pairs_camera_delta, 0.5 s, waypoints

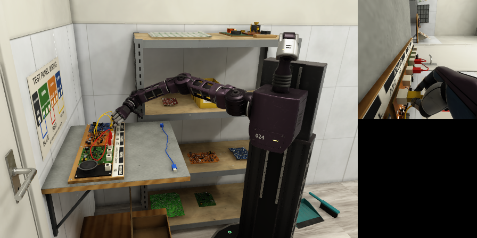R -314 36 1295, -71 70 -8, 20 10 -97, 0, tips 10 34 102, 12 56 106, 6 37 53, -9 36 47, -19 35 43. Base. Camera 1434, 2 -93 -37

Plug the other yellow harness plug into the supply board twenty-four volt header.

position x=+0 y=+1 z=+1 rotation rx=-0.1 ry=+0.0 rz=+0.0 grip=+7 thumb thumb_x=+0 thumb_y=-6 thumb_z=+0 index index_x=-1 index_y=+6 index_z=+0 middle middle_x=+0 middle_y=+0 middle_z=+0 ring ring_x=+0 ring_y=+0 ring_z=+0 little little_x=+0 little_y=+0 little_z=+0 | base forward=+0 left=+0 turn_left=+0.0
